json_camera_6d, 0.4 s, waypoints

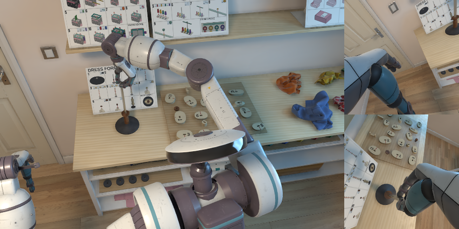R -273 -172 1523, -46 57 69, 88 39 27, 4, tips 21 43 153, 30 71 155, 6 64 153. L -593 249 1191, -1 68 73, 38 68 -63, 119, tips 22 14 152, 30 -130 154, 6 -130 154. Base. Camera 2150, 1 -68 -73
{"right": {"position": [-0.273, -0.172, 1.523], "rotation": [0.115, -0.727, 0.677, 0.881, 0.390, 0.268], "gripper": 0.004, "thumb": [0.021, 0.043, 0.153], "index": [0.030, 0.071, 0.155], "middle": [0.006, 0.064, 0.153]}, "left": {"position": [-0.593, 0.249, 1.191], "rotation": [0.925, -0.272, 0.265, 0.380, 0.678, -0.629], "gripper": 0.119, "thumb": [0.022, 0.014, 0.152], "index": [0.030, -0.130, 0.154], "middle": [0.006, -0.130, 0.154]}, "base": [0.000, 0.000, 0.000]}

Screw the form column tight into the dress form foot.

{"right": {"position": [-0.271, -0.174, 1.525], "rotation": [-0.433, -0.663, 0.611, 0.796, 0.036, 0.604], "gripper": 0.008, "thumb": [0.020, 0.041, 0.153], "index": [0.030, 0.072, 0.155], "middle": [0.006, 0.066, 0.153]}, "left": {"position": [-0.593, 0.248, 1.191], "rotation": [0.925, -0.272, 0.265, 0.380, 0.678, -0.629], "gripper": 0.119, "thumb": [0.022, 0.014, 0.152], "index": [0.030, -0.130, 0.154], "middle": [0.006, -0.130, 0.154]}, "base": [0.000, 0.000, 0.000]}
